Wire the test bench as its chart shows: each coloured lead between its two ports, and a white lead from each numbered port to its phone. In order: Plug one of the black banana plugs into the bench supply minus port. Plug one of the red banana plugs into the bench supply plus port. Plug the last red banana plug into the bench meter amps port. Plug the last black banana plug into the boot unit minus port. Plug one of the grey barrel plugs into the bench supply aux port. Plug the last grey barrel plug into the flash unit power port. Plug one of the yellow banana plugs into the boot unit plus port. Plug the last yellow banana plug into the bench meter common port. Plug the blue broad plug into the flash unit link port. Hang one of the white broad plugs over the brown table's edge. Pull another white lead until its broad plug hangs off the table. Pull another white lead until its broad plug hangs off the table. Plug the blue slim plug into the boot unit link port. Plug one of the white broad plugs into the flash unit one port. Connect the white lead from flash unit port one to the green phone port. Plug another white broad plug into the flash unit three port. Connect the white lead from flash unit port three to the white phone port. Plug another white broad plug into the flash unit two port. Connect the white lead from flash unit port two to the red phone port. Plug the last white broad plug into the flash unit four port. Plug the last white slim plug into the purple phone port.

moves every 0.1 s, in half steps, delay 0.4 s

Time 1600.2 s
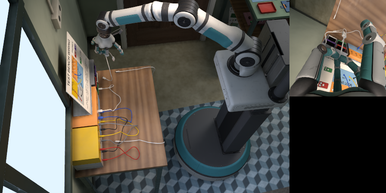C560 R449814507490599503465499406000t500493633i590471645m504507634r493507634l411471645e549716482

R568564454499500494500
R568564454499500494500
R568562452
R570560452500500498500
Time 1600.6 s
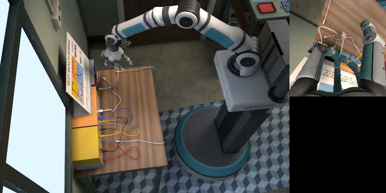C560 R462830498495600502468500405000t500493633i590471645m504507634r493507634l411471645e550713479

R570554454502500498500
R566548456504500500500
R566542458503500504500
R566538456501500506500
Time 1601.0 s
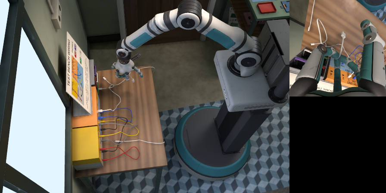C560 R479846486498600501468501405000t500493633i590471645m504507634r493507634l411471645e551711474

R568538456499500506500
R568538458497500508500
R565534464495502509500
R564530470495502509500
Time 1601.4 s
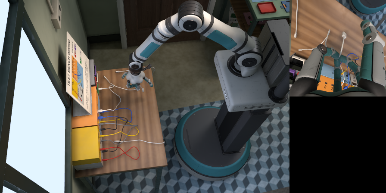C560 R491855478496600504468502405000t500493633i590471645m504507634r493507634l411471645e551709471

R563526478497502512500
R561526483499502512500
R552528488501502510500
R544530489503500508500
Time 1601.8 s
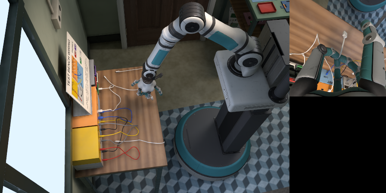C560 R507864468489599501467497406000t500493633i590471645m504507634r493507634l411471645e552707466

R530534488507498505500
R516540488508498501500
R508544487506498499500
R504546486504498500500
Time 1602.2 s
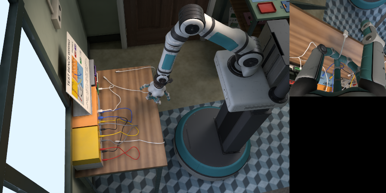C560 R517870466482598501466495406000t500493633i590471645m504507634r493507634l411471645e551708465

R502544486502498500500
R502540486
R501532488
R499526490
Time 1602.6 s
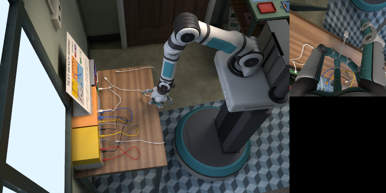C560 R520879463481598506468500405000t500493633i590471645m504507634r493507634l411471645e547716460

R501520494
R500514496
R500506498
hold
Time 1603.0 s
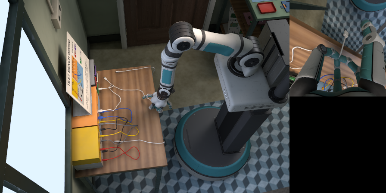C560 R520888460481598507468500405000t500493633i590471645m504507634r493507634l411471645e542726456

hold
hold
hold
hold
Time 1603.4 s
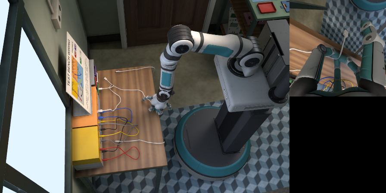C560 R520891459481598506468500405000t500493633i590471645m504507634r493507634l411471645e541728456

hold
hold
R502498502
hold
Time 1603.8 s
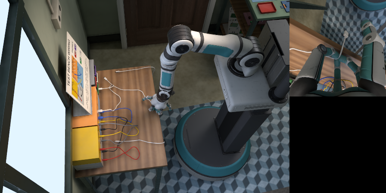C560 R520890459481598506468500405000t500493633i590471645m504507634r493507634l411471645e541728456

hold
Rt500514488
Rt500507491i506498497m496493492r506494491l494498497
Rt500493497i516495491m504504497r498505498l487496492
Rt500483500i517495489m509512500r492514502l482494489
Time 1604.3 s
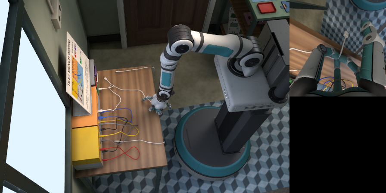C560 R520890459481598506468500405000t500493633i590471645m504507634r493507634l411471645e541728456

Rt500482501i517494487m510514501r492514501
Rt500487502l490497492
Rt500496501i509497492m504505501r497504499l492498494
Rl494498495
Rt500501500i504499496
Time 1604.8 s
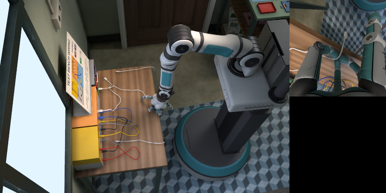C560 R520890459481598506468500405023t500480632i605466636m511515632r488516634l395466636e541728456

hold
hold
hold
hold
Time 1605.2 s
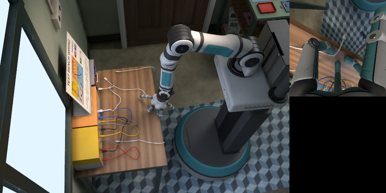C560 R520890459481598506468500405034t500475633i613463629m515520633r485520633l387464629e541728456

hold
R502488502t500498500m501501500r499501500
R504472502502500500500t500496500m502503500r498502500
R506450503t500497500
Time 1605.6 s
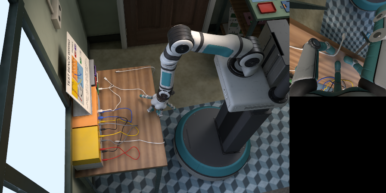C560 R520890459481598506468500405033t500476633i613463629m515520633r485520633l387463629e541728456

R508434501
R516428502502498502500
R530430504503498506500
R548442506506500513500
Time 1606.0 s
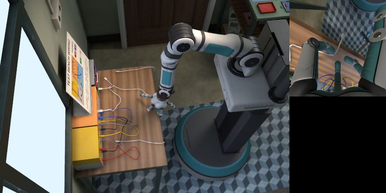C560 R520885459481598507468501405038t500473633i613463629m516522633r484521633l387463629e544722456

R562456508508500517500
R554472507504500517500
R534484504501500512500
R516494502
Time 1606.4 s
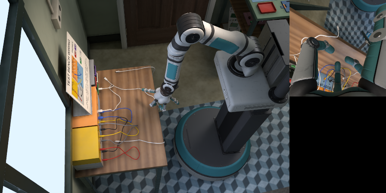C560 R524871459477597509469501405040t500473633i613463629m517523633r484522633l387463629e550711456

hold
hold
hold
hold
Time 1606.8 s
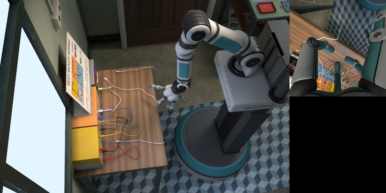C560 R533866461467594511469501405040t500473633i613463629m517523633r484522633l387463629e554705454

Rt500498501i499500501m501501501r499502501l501500501
Rt500486510i493502506m508511510r492511510l507502506
Rt500464516i484505512m521529516r479529516l516505512
Rt500448513i477508515m529541513r470541513l523508515
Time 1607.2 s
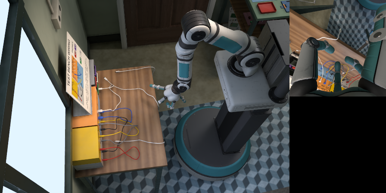C560 R533866460467594511469501405040t500473633i613463629m517523633r484522633l387463629e554705453

Rt500454504i479507512m528539504r472539504l521507512
R502498502t500472498i486505507
Rt500487497m509513497r491513497l507502503
hold
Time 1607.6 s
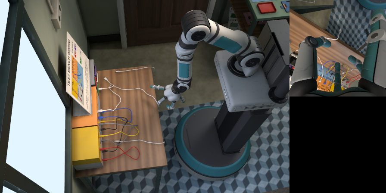C560 R533866460467594511469501405101t500440649i600467639m534547649r466546649l400468639e554705453

hold
Rt500499500
R506504503500498500500t500506500i496501500m498497500r502497500l504501500
R515514506502492502500t500510500i492502500m496494500r504494500l507502500
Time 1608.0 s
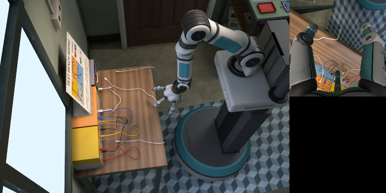C560 R533866461467594511469501405158t500412647i586472646m552572647r448571647l414472646e554705454

R529532514503486506500t500512500i490503500m495492500r506492500l509503500
R548554520501478510500t500510500i490503500m494492500r506491500l510503500
R553570525496478516500t500507500i490504500m494491500r507491500l510504500
R545576524492484519500t500505500i490504500m494491500r507491500l511504500
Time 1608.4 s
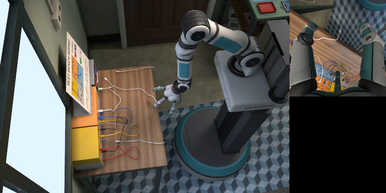C560 R534867461467594511470501405158t500413647i584473646m551571647r448571647l416473647e553706454

R526576521487492523500t500504500i489504500m494491500r507491500l511504500
R504570517485498524500t500504500i489504500m493491500r507491500l511503500
R490566513485502526500t500506500i489503500m493491500r507491500l511503500
R480562512486502529500t500507500i489503500m493491500r507490500l511503500
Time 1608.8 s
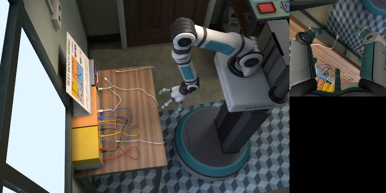C560 R544882465456590504485497401131t500427647i569478646m543559647r457559647l430477647e541728463

R478554511489502525500t500508500i488504500m493491500r507490500l511504500
R483538508492502519500t500509500i488504500m493491500r507490500l511504500
R489522505496502514500t500509500i489504500m493490500r507490500l511504500
Rt500509500i489504500m493490500r507490500l511504500
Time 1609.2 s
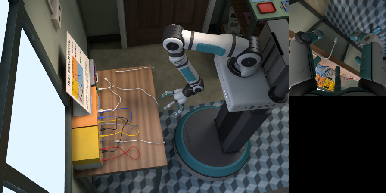C560 R542896468440580494487484402109t500433647i557482646m536549647r465548647l443481647e537754480

R502502500t500509500i489504500m493490500r507490500l511504500
Rt500510500i489503500m493490500r507490500l512504500
Rt500511500i491503500m494491500r503496500l510503500
Rt500511500i496501500m497495500r503496500l505501500
